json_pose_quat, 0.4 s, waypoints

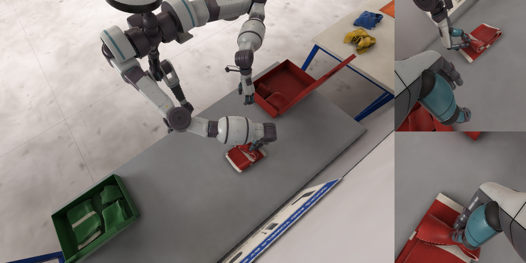R 793 153 866, -1 -50 -87, 2 87 -50, 0, tips 22 39 154, 29 60 154, 7 59 153. L 530 290 990, -10 4 -99, -97 22 10, 55, tips 21 -20 153, 30 -96 154, 6 -96 154. Base. Camera 954 -305 1988, -38 20 -90, 60 80 -7
{"right": {"position": [0.793, 0.153, 0.866], "rotation": [0.005, -0.010, -0.966, 0.259], "gripper": 0.000, "thumb": [0.022, 0.039, 0.154], "index": [0.029, 0.060, 0.154], "middle": [0.007, 0.059, 0.153]}, "left": {"position": [0.530, 0.290, 0.990], "rotation": [0.027, 0.624, -0.779, -0.046], "gripper": 0.055, "thumb": [0.021, -0.020, 0.153], "index": [0.030, -0.096, 0.154], "middle": [0.006, -0.096, 0.154]}, "base": [0.000, 0.000, 0.000]}

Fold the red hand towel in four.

{"right": {"position": [0.793, 0.151, 0.871], "rotation": [0.005, -0.010, -0.969, 0.248], "thumb": [0.024, 0.068, 0.143], "index": [0.029, 0.046, 0.147], "middle": [0.006, 0.057, 0.150]}, "left": {"position": [0.530, 0.289, 0.990], "gripper": 0.056, "thumb": [0.021, -0.020, 0.154]}}
